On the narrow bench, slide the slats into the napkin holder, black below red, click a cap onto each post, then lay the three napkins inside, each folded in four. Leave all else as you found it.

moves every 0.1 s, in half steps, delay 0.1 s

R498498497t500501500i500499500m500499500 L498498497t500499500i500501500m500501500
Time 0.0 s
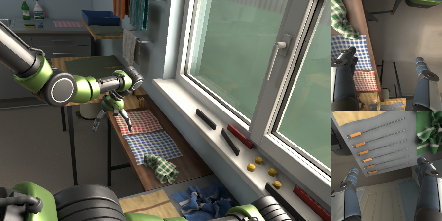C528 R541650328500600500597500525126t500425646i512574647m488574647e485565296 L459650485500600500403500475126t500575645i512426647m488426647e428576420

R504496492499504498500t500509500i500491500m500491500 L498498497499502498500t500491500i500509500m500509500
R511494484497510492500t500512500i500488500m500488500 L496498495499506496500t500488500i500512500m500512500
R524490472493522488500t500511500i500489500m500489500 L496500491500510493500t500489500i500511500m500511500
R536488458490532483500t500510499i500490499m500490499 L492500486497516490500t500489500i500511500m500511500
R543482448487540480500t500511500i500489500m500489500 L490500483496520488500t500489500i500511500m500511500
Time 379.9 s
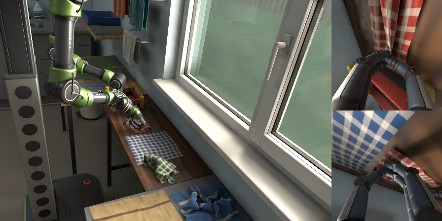C528 R484694560536588530412521542000t500497644i512503646m488504646e411609483 L464694605553576539426563478000t500505644i512499645m488498647e368611598

hold
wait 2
Rt500525483i500481488m500480488 Lt500476485i500517490m500521487
Rt500508493i500495495m500494495 Lt500492494i500503496m500506494
Rt500488500i500512500m500512500 Lt500511501i500486501m500487499
Rt500481502i500518501m500517501 Lt500518502i500481502m500483500
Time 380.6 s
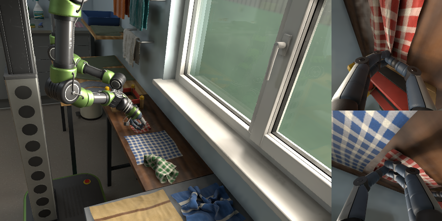C528 R485694560536588530412522542000t500496643i512504645m488504645e411609483 L465694605553575539426564478000t500505643i512498645m488497646e368611598

Rt500479503i500519502m500519502 Lt500520503i500480502m500480501
Rt500488502i500512501m500512501 Lt500512502i500488501m500488501
Rt500496500i500504500m500504500 Lt500504500i500495500m500495500
hold
Ri500499500 Lt500499500i500501500
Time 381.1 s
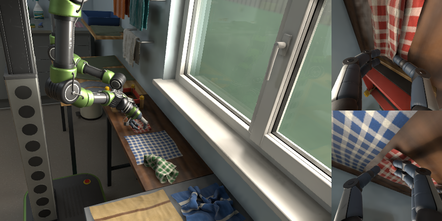C528 R485694560536588530412522542028t500477645i512522646m488522647e411609483 L465694605553575539426564479028t500523645i512478647m488478646e368611598

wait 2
R493498498 L492498496
R485498494 L486498491
R474494489 L474496482498498501500
R466492485 L468492477497498500500
R461486484500502503500 L462488473496496501500
R461480484499504506500 L464482472494494499500
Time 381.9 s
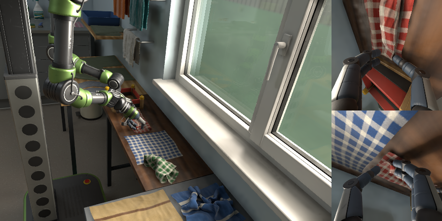C528 R481693558536588530412522542028t500477645i512522646m488522646e411609481 L461693603552576539426563477027t500523645i512479647m488478646e366611599

R465472486499506508500 L470474473490492500500
R470466490500506510500 L476466475487488500500
R477464492500506510500 L482464479486488501500
R482464493501506512500 L487464482484486499500
R486470495500506510500 L490468487487488500500
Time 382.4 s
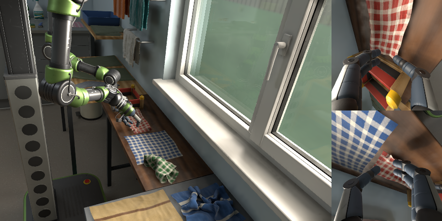C528 R475688556532590529412517545028t500477645i512522646m488522646e409608475 L456688598550578537428561468027t500523645i512479647m488478646e360610601

R490476497499506508500 L493476490489490498500
R493486498 L495484494
hold
R497496500
hold
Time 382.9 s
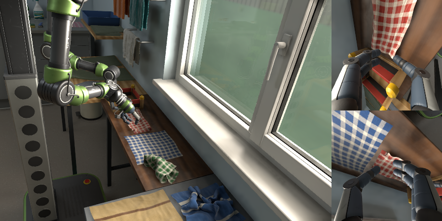C528 R474684555529592527413514547028t500477645i512522646m488522646e409607474 L455684596549580535430560461027t500523645i512479647m488478646e358610601

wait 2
R498500501
R498500504 L497500502 B500499500
R496500505 L496500505 B500497500
R496498508 L494500509 B500495500
R494498509 L493498510 B500494500
R492500513 L492498513 B500493500
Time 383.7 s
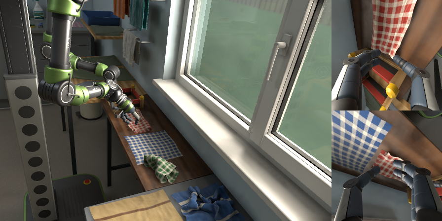C528 R474684555529592527413514547028t500477645i512522646m488522646e410607473 L455684596549580535430560461027t500523645i512479647m488478646e358610600

R490500517 L490498517 B500492500
R488500521 L488500521 B500490500
R488498524 L488500524 B500489500
R488498527 L488500527 B500488500
R484500529 L486498528 B500487500
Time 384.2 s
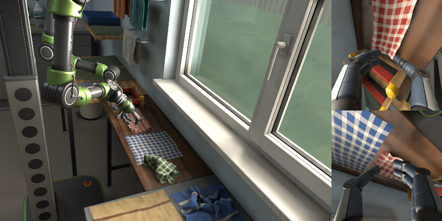C528 R474684555529592527413514547028t500477645i512522646m488522646e414608471 L455684595549580535430560461027t500523645i512479647m488478646e357609595

R484500532 L484498532 B500486500
R484500535 L482500533 B500485500
R484500535 L482500536 B500484500
R482498536 L482500536 B500483500
R482498539 L482498539 B500483500
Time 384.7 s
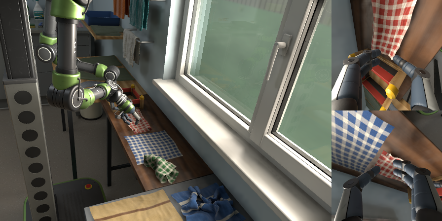C528 R474684554529592527413514547028t500477645i512522646m488522646e420609469 L455684595549580534430559461027t500523645i512479647m488478646e357608587

R482498539 L480498540 B500483500
R481500542 L480500540 B500483500
R480498543 L480500540 B500482500
R478500541 L480498540 B500482500
R480498540 L480498540 B500483500
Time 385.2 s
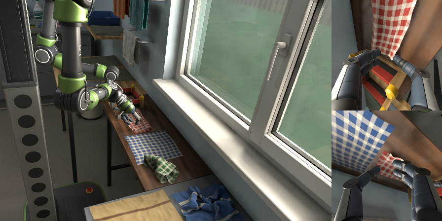C528 R474684554529592527413514547028t500477645i512522646m488522646e426610466 L456684594549580534430559461027t500523645i512479647m488478646e357608576

R480500537 L480498540 B500483500
R482498539 L480500540 B500483500
R482500539 L482500539 B500483500
R483498538 L482500536 B500485500
R482500536 L484500535 B500485500
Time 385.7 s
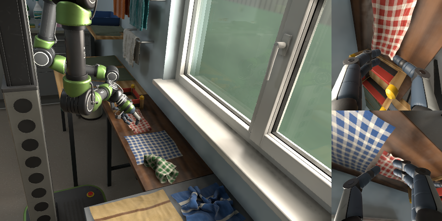C528 R474684554529592527413514547028t500477645i512522646m488522646e432611465 L456684594549580534430560461027t500523645i512479647m488478646e359607564

R482498533 L482500533 B500486500
R483500530 L484498532 B500487500
R484498529 L486498528 B499488500
R486500525 L486498525 B499489500
R488498524 L487500522 B500490500
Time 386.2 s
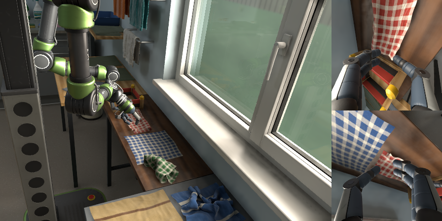C528 R474684554529592527413514547028t500477645i512522646m488522646e435611465 L456684595549580534430560461027t500523645i512479647m488478646e362607554

R490498520 L487498520 B501492500
R490500517 L492500519 B500493500
R494500515 L494500515 B500494500
R494500512 L494500512 B500495500
R495498506
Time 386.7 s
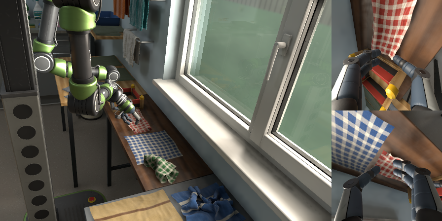C528 R474684554529592527413514547028t500477645i512522646m488522646e437611465 L455684595549580535430560461027t500523645i512479647m488478646e365606548

hold
hold
L498498501
hold
hold
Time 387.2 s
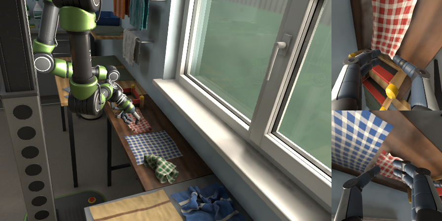C528 R474684555529592527413514547028t500477645i512522646m488522646e438611465 L455684595549580535430560461027t500523645i512479647m488478646e365607547

hold
R501498502501494502500t500497500i500503500m500503500 L503500500498502504500t500498500i500501500m500502500
R503500510504486502500t500490500i500510500m500509500 L506500505495502506500t500497499i500502499
R506500518506474505500m500509500 L511502512491504512500t500499500i500501500
R509500526508464507500 L516502515488506514500t500496499i500503499m500502499
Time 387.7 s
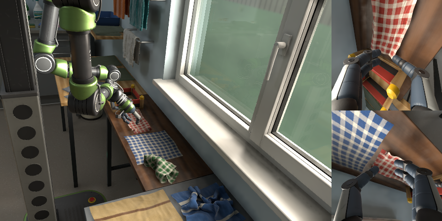C528 R474684556527592529411513544038t500472645i512527647m488527647e438611465 L456684596547582533428558461024t500521645i512480646m488480646e366607547

R512500529509458508500 L519504518488508517500t500500501i500500501m500500501
R513500530510456510500 L519504518486508518500
R513500530510456510500 L519504518487508520500m500499501
R511500532510456510500 L519506518486506521500t500501500
R512498533508456511500 L518508517486506521500
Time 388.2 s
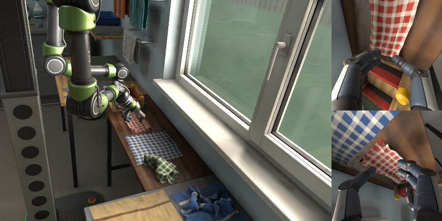C528 R476684562511591540402504518047t500467645i512532647m488531647e438611462 L459685599539589523420545460024t500521646i512480647m488480647e377609551

R512500533508456511500 L518510517486506521500
R514500535508456511500 L516512515487506522500
R514504535507456512500 L516512515488504521500
R513508538507456512500 L514516512488504521500
R514514539506456511500 L511518512488502521500
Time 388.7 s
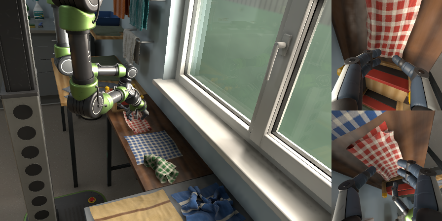C528 R478685569491589544401496488047t500467645i512532647m488531647e439611463 L462688603526596513414530459025t500521646i512480647m488480647e389611558

R516518541506460511500 L510520510488502521500
R514522539504462512500 L510518510490502520500
R512522533503470510500 L508516507492502516500
R509518526503476508500 L505512504494500512500
R506512515 L503508500
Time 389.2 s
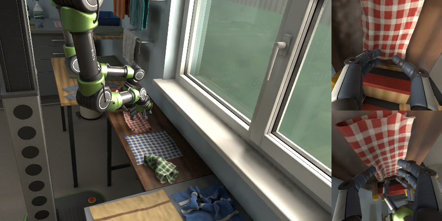C528 R480689577472587542408489463047t500467645i512532647m488531647e444610473 L464692605514599506410515459025t500521646i512480647m488480647e401610565

hold
hold
hold
R499498498
hold
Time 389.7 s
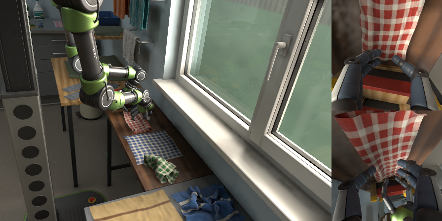C528 R481690578470586541410488459047t500467645i512532647m488531647e446609476 L464693605511599505410513459025t500521646i512480647m488480647e403610566

hold
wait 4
R497506500 L500504497499500506500
R496518501 L503512498495500514500
R497528502500498500500 L503516498493500518500
R498532501 L502516499492500519500
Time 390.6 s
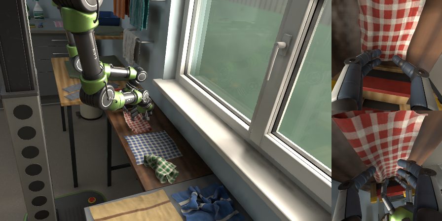C528 R481692579470586541410488459047t500467645i512532647m488531647e446609477 L465694605508600504409509458025t500521646i512480647m488480647e405609567

R500520497 L500508500494500515500
R501508492
L499500498
R499498496 L498500497500500503500
R499500498
